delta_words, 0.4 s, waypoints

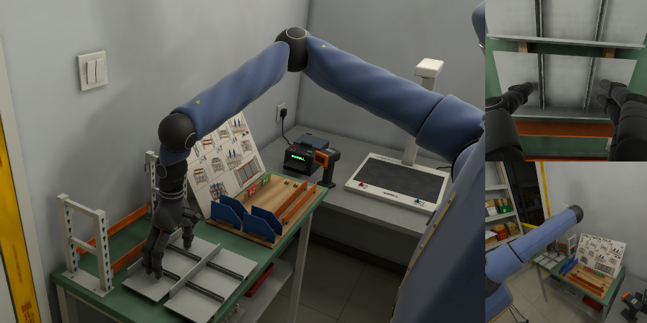R -144 733 911, -1 100 -1, -50 -2 -87, 117, tips 0 -71 176, 15 69 178, -15 69 178. Base. Camera 769, 3 44 90, 100 -6 0

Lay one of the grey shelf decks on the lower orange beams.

R down 6 away 1 tipaway 0 open 1t500500501i500500500m500500500 B500500500
